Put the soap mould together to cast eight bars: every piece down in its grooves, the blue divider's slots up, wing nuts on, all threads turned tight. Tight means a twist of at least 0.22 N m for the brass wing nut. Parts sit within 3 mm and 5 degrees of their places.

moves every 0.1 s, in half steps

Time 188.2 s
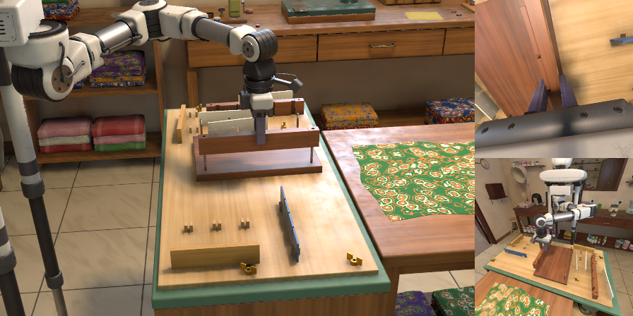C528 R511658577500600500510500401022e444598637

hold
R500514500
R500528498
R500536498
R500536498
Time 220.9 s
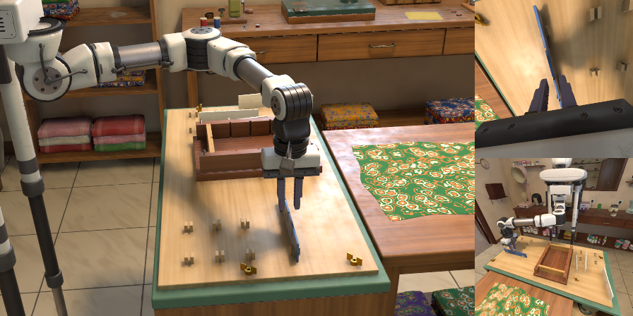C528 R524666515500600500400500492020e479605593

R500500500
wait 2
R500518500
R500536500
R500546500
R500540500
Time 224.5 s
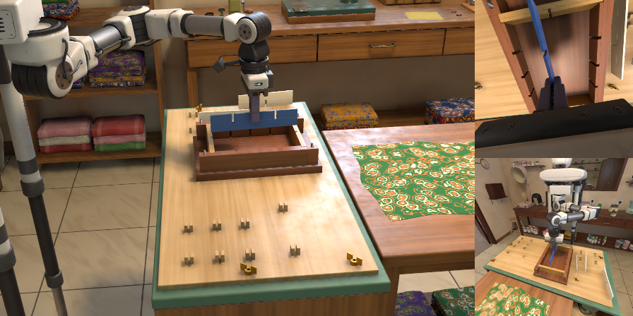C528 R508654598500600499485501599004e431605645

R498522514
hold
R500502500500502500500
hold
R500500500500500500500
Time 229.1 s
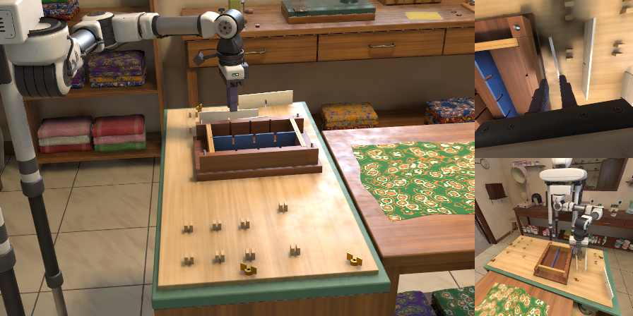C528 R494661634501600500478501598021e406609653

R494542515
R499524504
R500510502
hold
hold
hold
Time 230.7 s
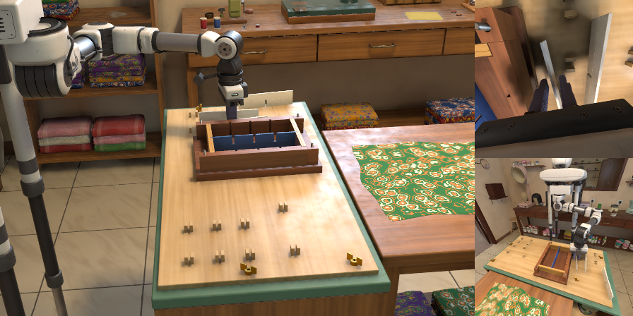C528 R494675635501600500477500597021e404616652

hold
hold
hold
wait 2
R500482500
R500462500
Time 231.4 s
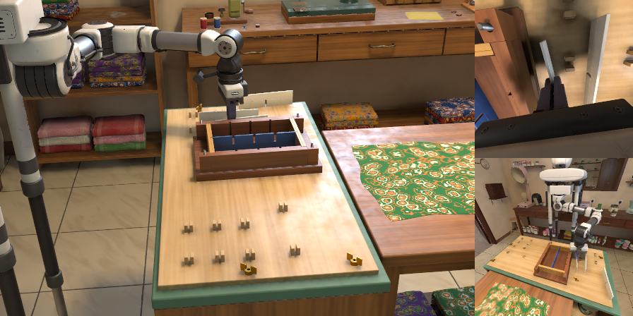C528 R494674635501600500477500597003e404615653

R500430500e506472501
R501410494500494502500
R502408472500470502500
R502422446500444500500
R503450426502426500500
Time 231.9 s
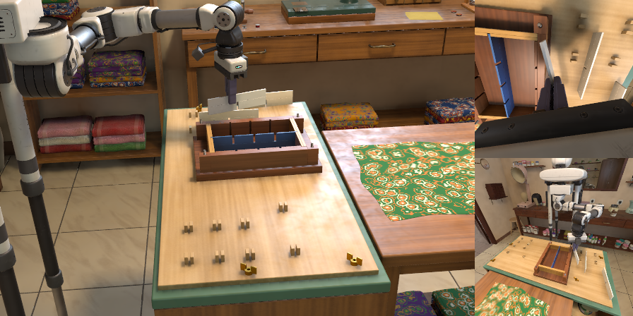C528 R494652627501600500453500588003e407606653

R504474420500420500500
R504492418500416500500
R504500420500414500500
R502502417500414500500
R504504420498416500500
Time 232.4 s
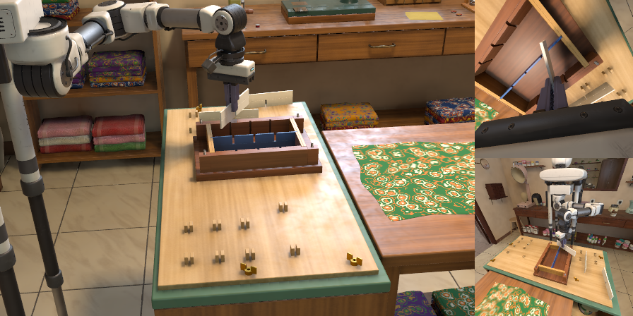C528 R495651607500600501406500534003e415602651

R503512426500422498500
R502520434500430500500
R501528452500450500500
R502528474498470500500
R501520490
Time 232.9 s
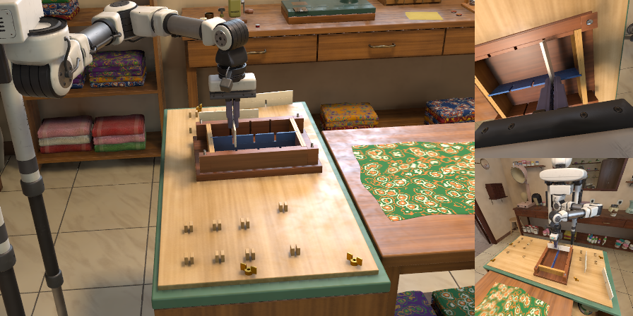C528 R495657594500600500401500490003e423602648

hold
hold
hold
R500502500
R500506500
R500510500
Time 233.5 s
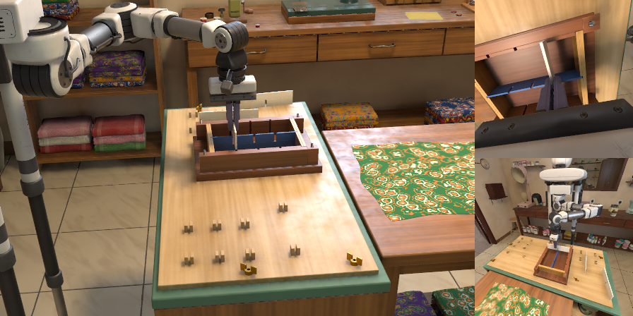C528 R495658594500600500401500490003e423602648

R500510500
R500510500
R500508500
R500506500
hold
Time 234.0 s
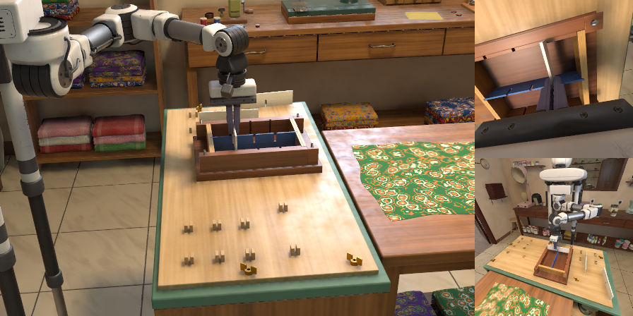C528 R495660594500600500401500490003e423603648

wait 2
R500502500
R500506500
R500510500
R500510500
R500512500
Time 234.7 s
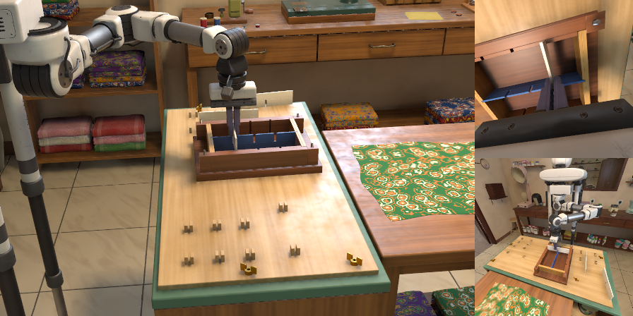C528 R495661594500600500401500490003e423604648

R500512500e498514502
R500512500
R500510500
R500510500
R500512500
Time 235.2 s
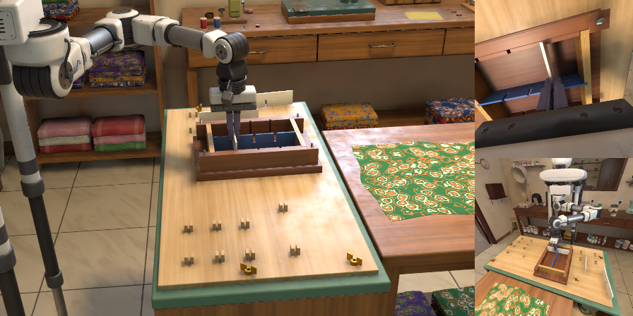C528 R495664594500600500401500490003e423607649

R500512500
R500510500
R500510500
R500510500
R500512500
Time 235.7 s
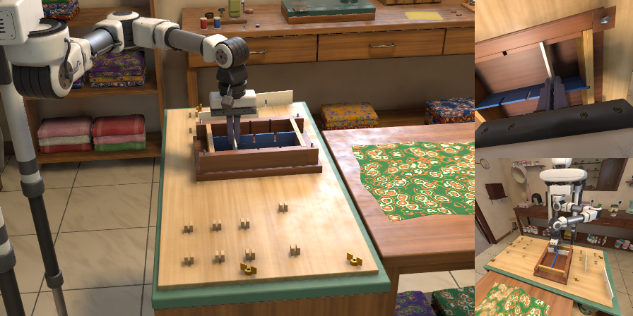C528 R495667594500600500401500490003e423608649

R500512500
R500512500
R500510500
R500508500
hold
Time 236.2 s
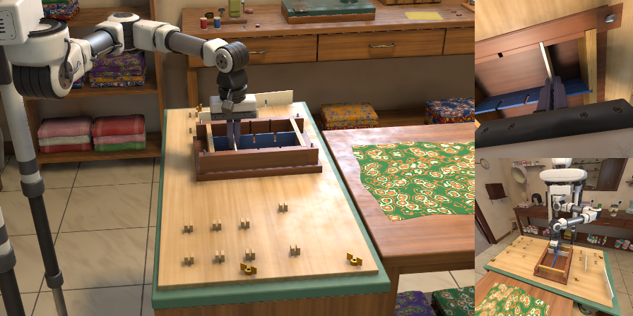C528 R495670594500600500401500490003e423609648

hold
R500500500
hold
hold
hold
R500500500500500500517
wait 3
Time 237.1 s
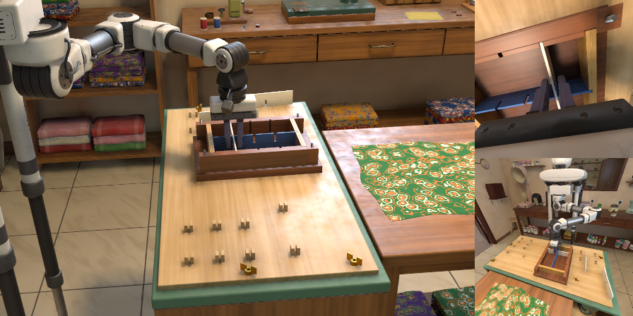C528 R495670594500600500401500490020e423609648

hold
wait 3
R500484500
R500464502500498500500
R500440514500488500500
R499430532500474500500
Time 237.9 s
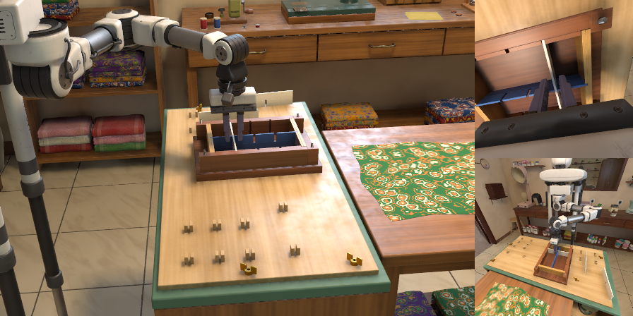C528 R495663595500600500401500487020e423606649

R500442567500448500500
R500468599500424500500
R501488619500408500500
R500498621500406500500
R500500621500406500500
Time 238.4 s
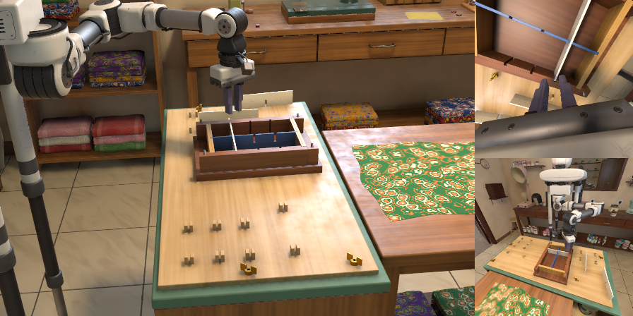C528 R495655619500600500428500430020e411601652

R500502621500406500500e465506507
R501506617502408500500
R500514607502416500500
R501530587502432500500
R501544563500452498500
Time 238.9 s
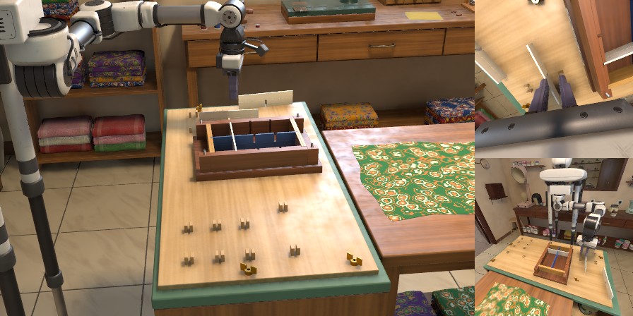C528 R495658647500600500496500400020e405602653

R501548535500472498500
R500540516
R501524504502496500500
hold
hold
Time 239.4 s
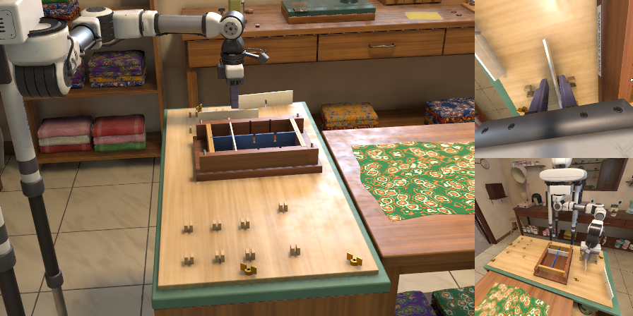C528 R496666651500600500509500400020e405606653

hold
R498518500
R498536500
R500546500
R500540500
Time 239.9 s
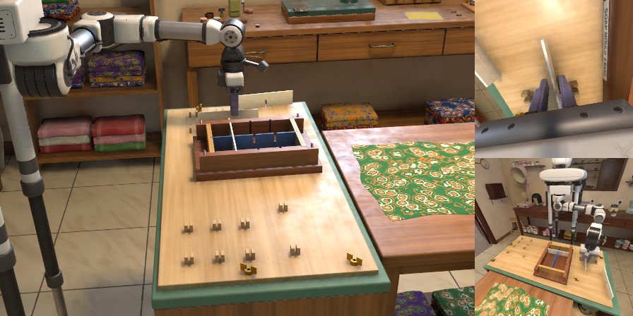C528 R496673651500600500509500400020e405609653

R500524500
R500508500
hold
R500500500500502500480
hold
R500500500500500500500
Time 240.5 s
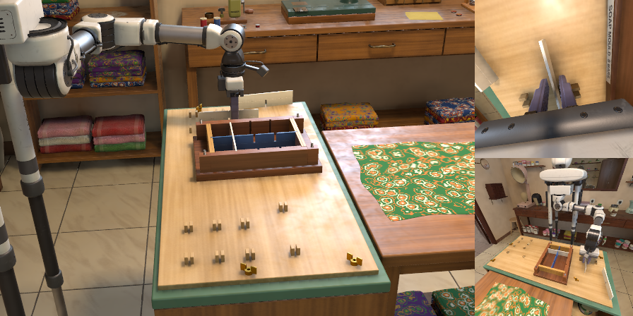C528 R496675651500600500508500400020e405610653

hold
hold
hold
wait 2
R500480500
R500456500
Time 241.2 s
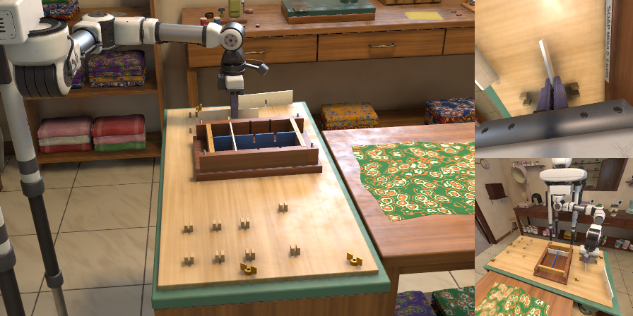C528 R496672651500600500508500400003e405610653

R500422498500502500500
R502400488500508500500
R510402457500534500500
R520424420500564500500
R525460397500584502500e542488492
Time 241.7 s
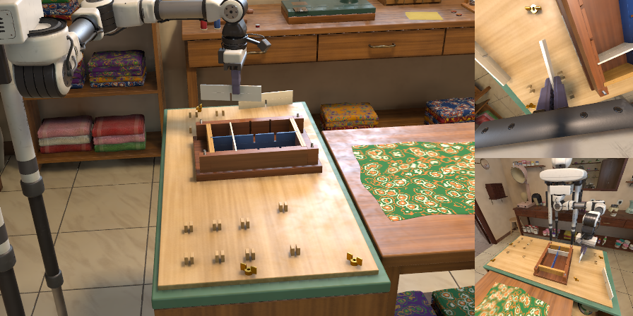C528 R498651640501600500478501402003e407599652

R527484389500588502500
R527498387498590500500
R527500389498590500500
R527502389498590500500
R526504391500588500500
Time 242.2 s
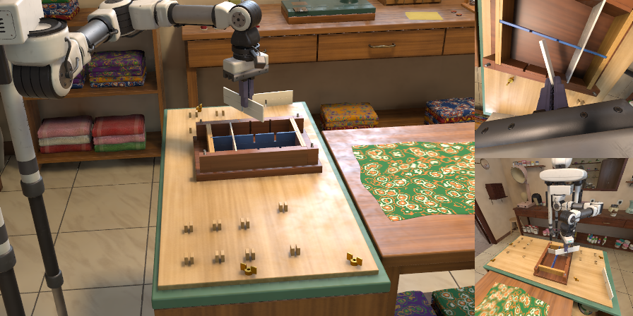C528 R505651612500600500415500447003e420599649

R525510399500580500500
R521518412500570500500
R515526440500548500500
R507530467500528500500
R502522488
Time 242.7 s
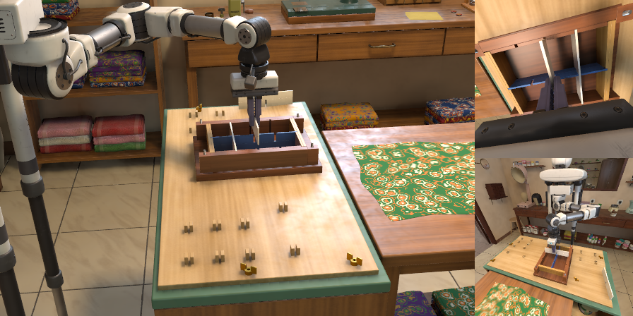C528 R509656596500600500401500489003e432602645

hold
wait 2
R500502500
R500506500
R500510500
R500510500
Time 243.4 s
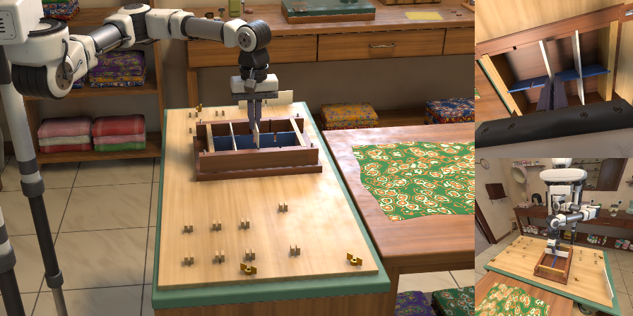C528 R509658596500600500401500489003e432603645

R500510500
R500510500
hold
hold
R500500500
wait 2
R500502500
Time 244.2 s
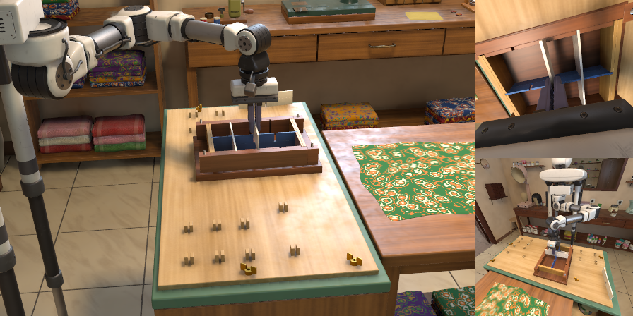C528 R509660596500600500401500489003e432604645

R500506500
R500508500
R500510500
R500510500
R500512500
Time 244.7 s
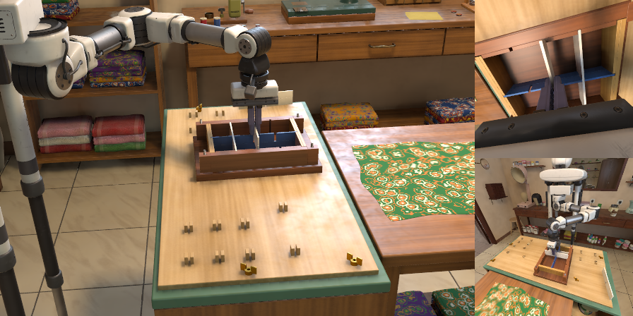C528 R509661596500600500401500489003e432605645

R500512500
R500512500
R500510500
R500510500
R500512500
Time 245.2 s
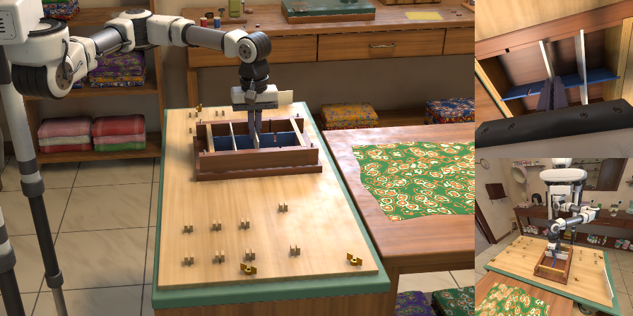C528 R509665596500600500401500489003e432606645

R500512500
R500512500
R500512500
R500512500
R500510500
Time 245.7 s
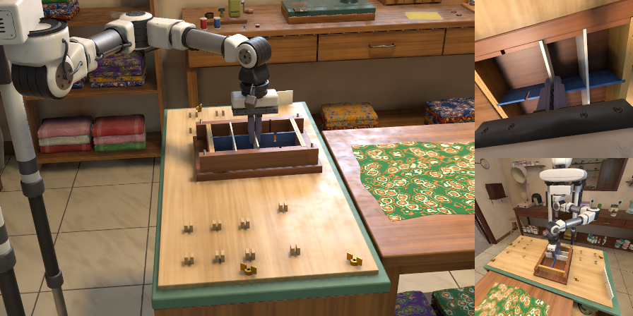C528 R509668596500600500401500489003e432608645

R500510500e502514498
R500512500
R500510500
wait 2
R500500500
hold
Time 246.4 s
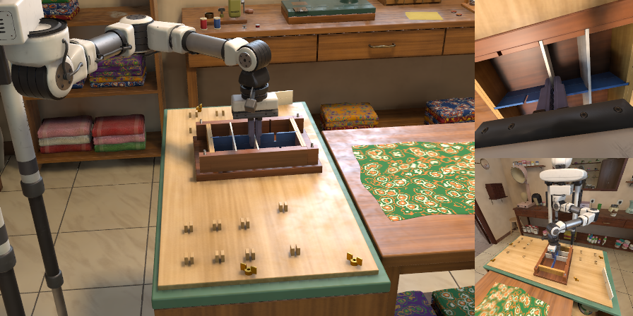C528 R509670596500600500401500489003e432610645

hold
hold
R500500500500500500517
hold
hold
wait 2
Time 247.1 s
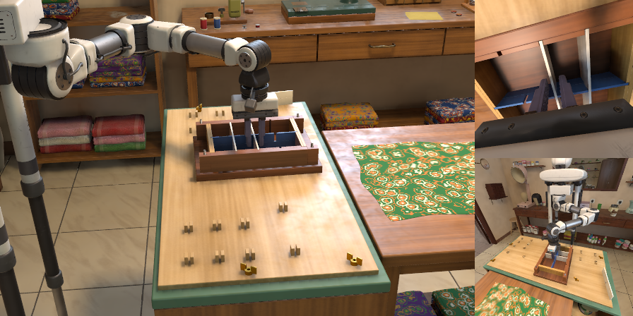C528 R509670596500600500401500489020e432610645

hold
hold
hold
R500482500
R501462504500498500500
R504440527500486500500
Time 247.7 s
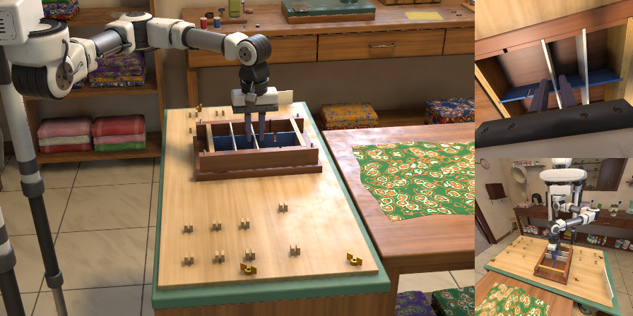C528 R509665596500600500401500488020e432608645

R508436556500470500500
R516452597500448500500
R521476629500432500500
R525494645500422500500
R524500649500420500500
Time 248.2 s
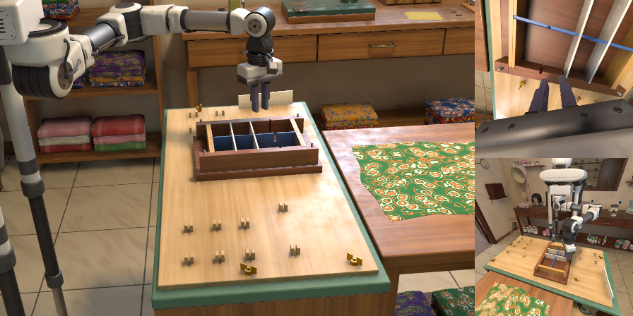C528 R514656624500600500420500440020e426602647

R524500649500420500500
R524500649502420500500
R525500647502420500500
R525502647502420498500
R526504641502424498500
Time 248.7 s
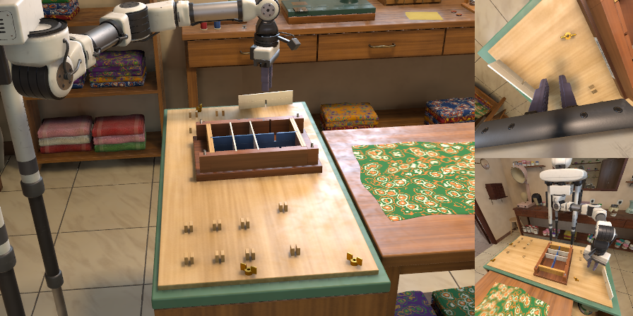C528 R519656662500600499478499402020e429602646

R525508633502428498500
R520520610502440500500
R516534585502454500500
R510544552502472500500
R506544525502486498500
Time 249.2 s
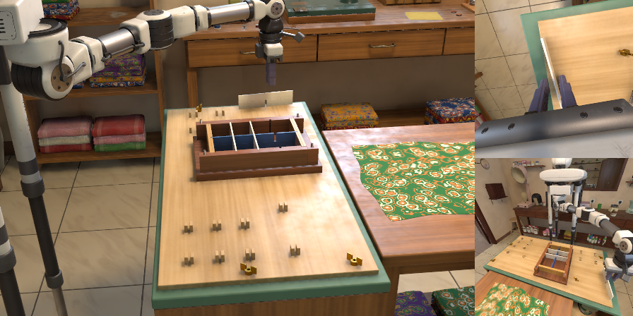C528 R523662683500600499518499402020e446605637

R505532509
hold
hold
hold
hold
R500518500
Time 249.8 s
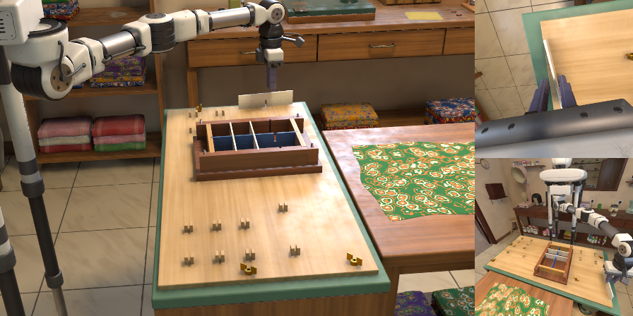C528 R523666685501600500520500402020e446607636

R500534498
R500546498
R500540500
R500524500
hold
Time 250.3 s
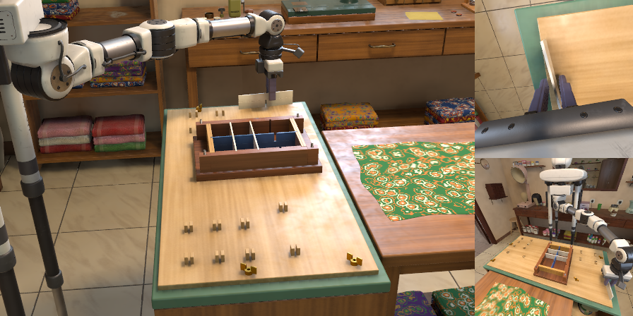C528 R523674685501600500520500402020e447611636

hold
R500500500500500502480
hold
R500500500500500500500
hold
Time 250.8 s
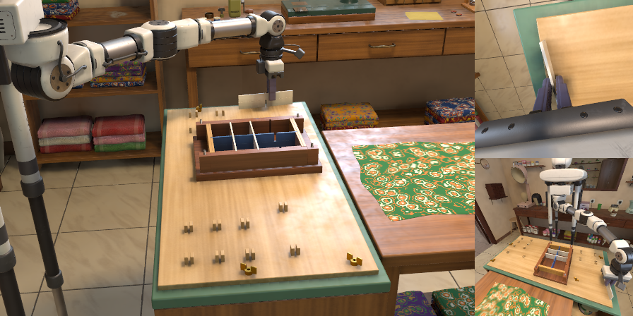C528 R524675684500600500520500402004e448611635

R500500500
hold
hold
hold
R500482500
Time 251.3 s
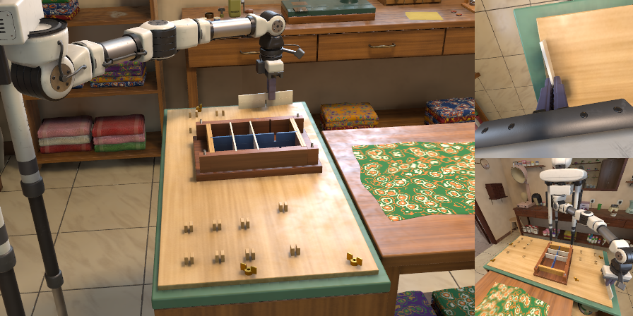C528 R524674684500600500520500402003e447611636

R500460500
R500426500
R499404492500496500500
R500404460500478500500
R497420425500460500500
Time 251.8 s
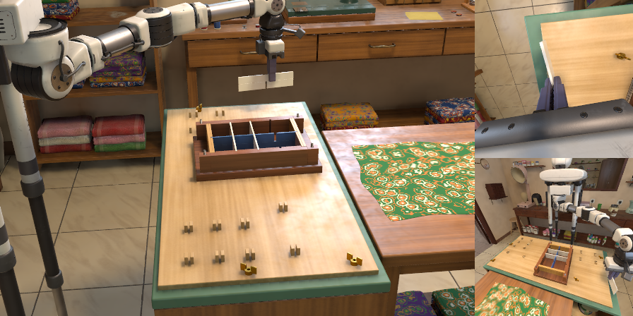C528 R524657681501600500526500403003e444602638

R496450390500442502500e438480533
R495478370498430502500e450494527
R497498358498424500500
R495502356498422500500
R495500354498422500500
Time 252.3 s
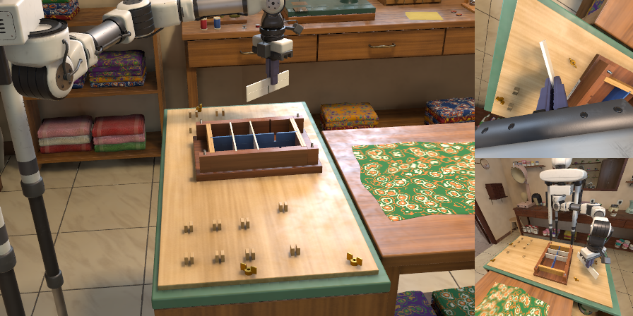C528 R523650650501600501575500433003e432599644

R497502354498422502500
R497504354498424502500
R497504358500424500500
R496510376500434500500
R499516401498446500500e526510488
